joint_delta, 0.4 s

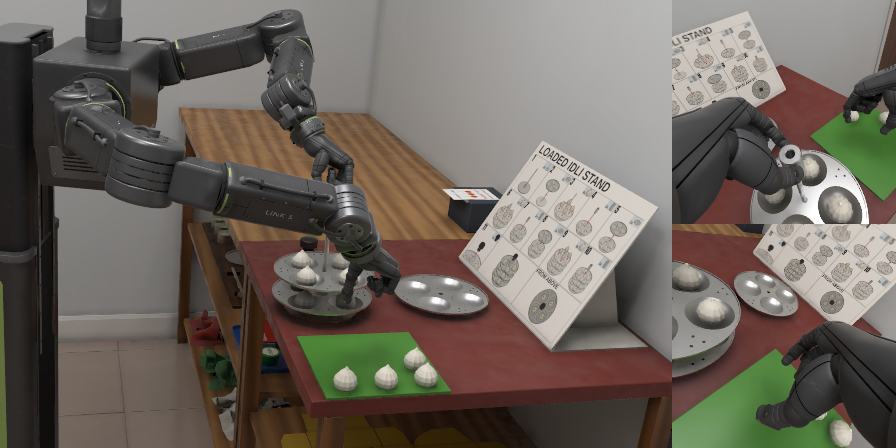R joints 97 65 -110 85 123 -47 -26, 553 -311 104, -15 20 -97, 81 58 0, 33, tips 13 8 104, 12 70 105, 5 37 62, -8 34 55, -18 33 50. L joints 110 9 -104 104 61 -58 119, 489 -148 207, 0 -47 -88, -100 0 0, 10, tips 13 -23 104, 13 -54 105, 6 -37 53, -9 -35 47, -18 -35 43. Torso joints 716. Base. Camera 463 -1672 703, 2 94 -33, 100 1 9

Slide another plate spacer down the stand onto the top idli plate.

R500500500500500500500499t500500500i500500500m500500500l500500500 L489498494501484501508490t501489497i501510497m500500501r500500500l500500500 B500500500
